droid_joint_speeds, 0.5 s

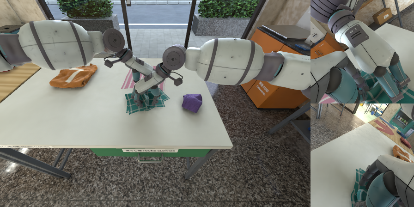R joints 118 38 -91 109 100 -53 -28, 640 41 836, 0 0 -100, -5 100 0, 42, tips 22 27 153, 30 89 154, 6 89 154. L joints 127 43 -100 99 117 -53 -45, 720 53 861, 0 -2 -100, 0 100 -2, 0, tips 19 -47 152, 31 -61 154, 6 -54 151. Torso joints 323. Base. Head 0 48. Camera 245 0 1271, 67 0 -74, 0 -100 0

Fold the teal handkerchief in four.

[-0.01, -0.02, 0.02, -0.06, 0.06, -0.04, -0.11, 0.64, 0.000, 0.000, 0.000, 0.000, 0.000, 0.000, 0.000, 0.000, 0.000, -0.04, -0.08, 0.04, -0.19, 0.21, -0.21, -0.03, 1.00, 0.000, 0.000, 0.000, 0.000, 0.000, 0.000, 0.000, 0.000, 0.000, -0.002, 0.000, 0.000, 0.000, 0.00, 0.00]
